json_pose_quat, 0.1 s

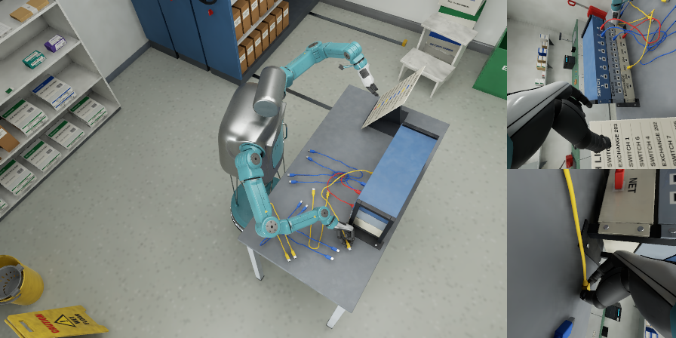R 582 -360 816, 38 -63 -68, 86 51 0, 2, tips 16 34 124, 16 59 125, 6 44 64. L 539 326 1181, 50 27 -82, -48 88 0, 46, tips 15 -5 124, 15 -88 126, 6 -44 74. Base. Camera 455 -1017 2526, -22 47 -85, 95 30 -9
{"right": {"position": [0.582, -0.360, 0.816], "rotation": [0.350, 0.453, 0.796, -0.198], "gripper": 0.002, "thumb": [0.016, 0.034, 0.124], "index": [0.016, 0.059, 0.125], "middle": [0.006, 0.044, 0.064]}, "left": {"position": [0.539, 0.326, 1.181], "rotation": [0.287, -0.237, 0.925, 0.074], "gripper": 0.046, "thumb": [0.015, -0.005, 0.124], "index": [0.015, -0.088, 0.126], "middle": [0.006, -0.044, 0.074]}, "base": [0.000, 0.000, 0.000]}

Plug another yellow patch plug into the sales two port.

{"right": {"position": [0.571, -0.357, 0.841], "rotation": [0.350, 0.453, 0.795, -0.198], "gripper": 0.000, "thumb": [0.018, 0.046, 0.120], "index": [0.018, 0.047, 0.121]}}
